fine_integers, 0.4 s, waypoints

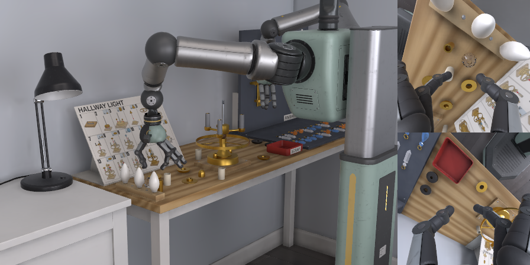R 483 -275 214, 0 -1 -100, -68 73 -1, 37, tips 0 -28 145, 23 103 129, 0 27 146, -23 102 129. L 522 331 79, 1 -2 -100, 88 47 0, 47, tips 0 34 145, 23 -102 129, 0 -31 147, -23 -103 129. Base. Camera -854 1641 630, 65 -73 -23, -75 -66 0
48263,-27487,21448,11537,-29216,105,3699,0,-2814,14520,2303,10260,12904,0,2656,14630,-2303,10217,12903,52184,33114,7871,16033,26741,-184,4690,0,3363,14464,2303,-10247,12909,0,-3097,14664,-2303,-10319,12860,0,0,0

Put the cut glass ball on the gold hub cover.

48252,-27503,21439,11537,-29219,78,3684,0,-2800,14510,2303,10242,12938,0,2602,14622,-2303,10225,12894,52532,35198,5721,15992,27002,46,4686,0,3332,14475,2303,-10266,12932,0,-3150,14671,-2303,-10336,12897,-2,13,2
